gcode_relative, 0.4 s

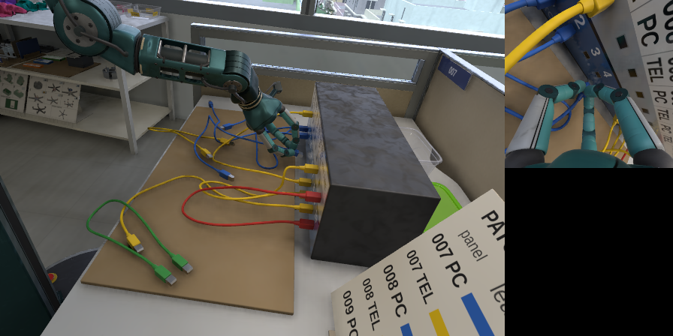R 524 -230 58, 53 -49 -69, -34 -87 36, 4, tips 0 -15 152, 0 0 147, -13 8 152. Base. Camera 35 -687 442, 52 64 -57, 81 -59 7

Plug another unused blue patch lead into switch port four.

G91 G1 X0.0 Y0.0 Z0.0 A0.0 B0.0 C0.0 S0.0
M100 (index) 1.5 0.5 1.0
M100 (middle) -1.5 1.0 1.0
